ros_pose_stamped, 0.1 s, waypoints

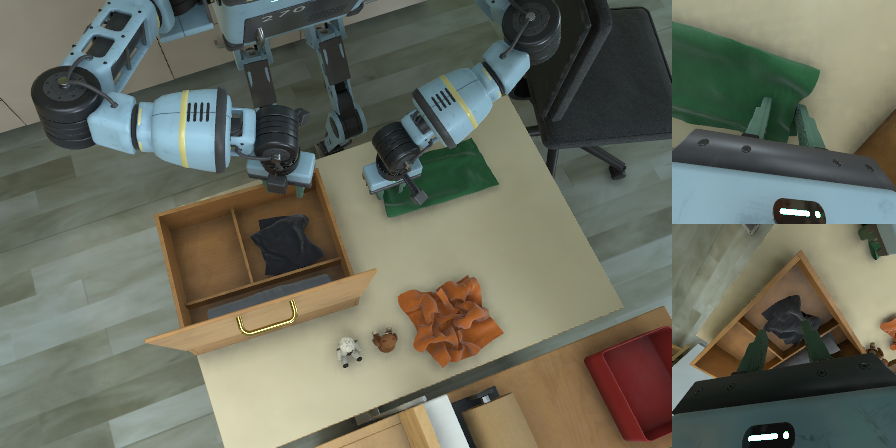R 453 -167 973, 1 -1 -100, 51 86 0, 47. L 466 55 813, 1 3 -100, 1 -100 -3, 35. Base. Camera 902 -242 2017, -31 13 -94, 35 94 1
right_pose: {position: {x: 0.4532, y: -0.1669, z: 0.9734}, orientation: {x: 0.264, y: 0.964, z: -0.002, w: 0.004}}
right_gripper: {position: 0.0466}
left_pose: {position: {x: 0.4662, y: 0.0549, z: 0.8129}, orientation: {x: -1.000, y: -0.007, z: -0.004, w: 0.015}}
left_gripper: {position: 0.0349}
base: {forward: 0.0000, left: 0.0000, turn_left: 0.000}

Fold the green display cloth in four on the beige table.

right_pose: {position: {x: 0.4528, y: -0.1665, z: 0.9733}, orientation: {x: 0.266, y: 0.964, z: 0.001, w: 0.004}}
left_pose: {position: {x: 0.4665, y: 0.0603, z: 0.8119}, orientation: {x: -1.000, y: -0.009, z: -0.002, w: 0.020}}
left_gripper: {position: 0.0289}
base: {forward: 0.0001, left: 0.0001, turn_left: 0.000}
